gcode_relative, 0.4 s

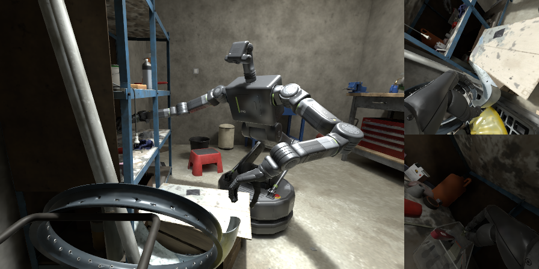R 660 -694 611, 67 -8 -74, 74 19 65, 0, tips 15 37 125, 23 50 126, 3 49 126, -12 47 122, -28 49 109. L 606 256 483, 24 0 -97, -19 98 -5, 45, tips 15 -17 125, 21 -77 126, 4 -77 125, -13 -78 122, -28 -79 109. Camera 1162 565 869, -71 -67 -22, -69 72 2

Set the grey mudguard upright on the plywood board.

T1 G91 G1 X7.6 Y-0.5 Z-32.8
T2 G91 G1 X0.0 Y-0.1 Z0.0
